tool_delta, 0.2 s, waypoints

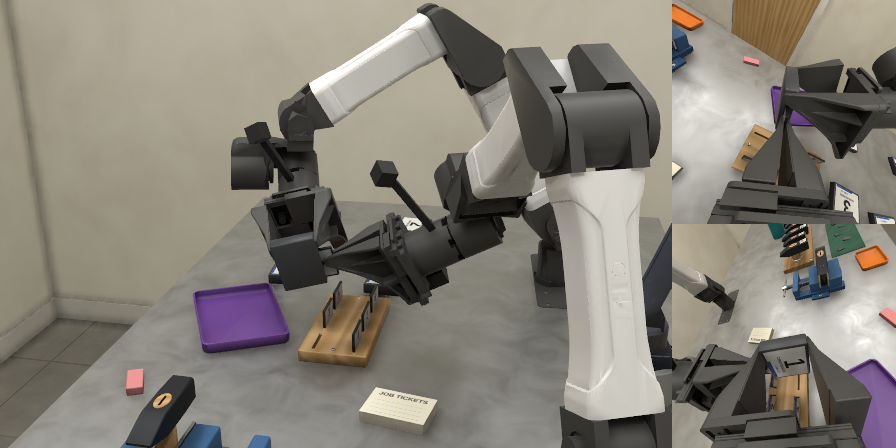R -61 359 916, 6 47 -88, -97 22 5, 54. L -13 381 916, -88 45 12, 2 -23 97, 3. Camera 512, -1 34 94, 100 3 0

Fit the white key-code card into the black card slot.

R500500501500500500490 L499499500500500500497
